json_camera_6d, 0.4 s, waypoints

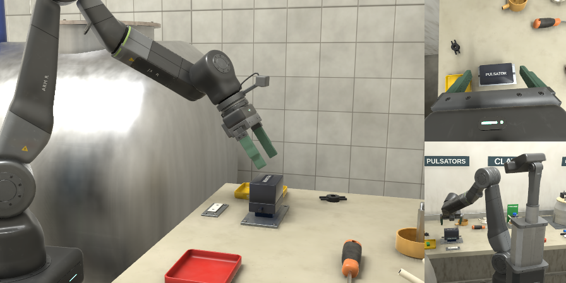R 118 34 1103, 53 85 -2, -31 17 -94, 110. Camera 367, 0 -98 -18
{"arm": {"position": [0.118, 0.034, 1.103], "rotation": [0.792, -0.499, -0.353, -0.311, 0.169, -0.935], "gripper": 0.110}}

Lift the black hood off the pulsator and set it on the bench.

{"arm": {"position": [0.127, 0.106, 1.113], "rotation": [0.791, -0.500, -0.353, -0.310, 0.170, -0.935], "gripper": 0.110}}
